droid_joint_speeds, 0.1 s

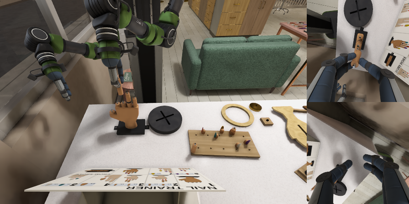R joints 59 -6 126 51 -99 120, 352 -451 174, 20 7 -98, -92 -33 -21, 25, tips 0 -22 146, 12 21 147, -12 21 147. L joints -51 35 92 -23 -97 -147, 475 -217 279, -7 0 -100, 99 -16 -6, 5, tips 0 10 143, 12 -13 146, -12 -11 146. Torso joints 787. Camera 920 -194 584, -70 16 -69, 26 97 -3

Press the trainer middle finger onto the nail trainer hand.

[0.01, 0.00, -0.01, 0.00, 0.00, 0.00, 0.80, 0.000, 0.000, 0.000, 0.000, 0.000, 0.000, 0.000, 0.000, 0.000, 0.00, -0.10, -0.05, 0.00, 0.14, 0.06, 1.00, 0.000, 0.000, 0.000, 0.000, 0.000, 0.000, 0.000, 0.000, 0.000, 0.000]
